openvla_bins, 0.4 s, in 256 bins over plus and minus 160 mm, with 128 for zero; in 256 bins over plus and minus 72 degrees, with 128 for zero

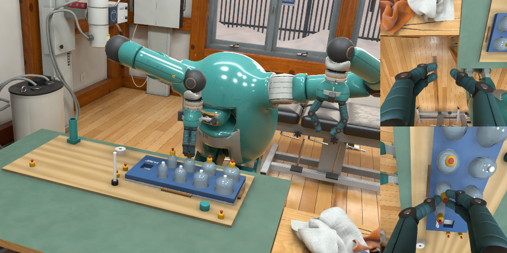R -1 80 1417, -6 94 33, -13 32 -94, 6, tips 0 -12 145, 12 11 146, -12 11 146. L 403 7 1282, -6 93 35, -92 -19 34, 24, tips 0 21 146, 12 -20 147, -12 -20 147. Base. Camera 690, 6 -93 -36

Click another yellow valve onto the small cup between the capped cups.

128 132 129 128 128 128 0 128 130 127 128 126 127 128 126 127 128 128 128 128 128 128 50 128 128 128 128 128 128 128 128 128 128 128 128
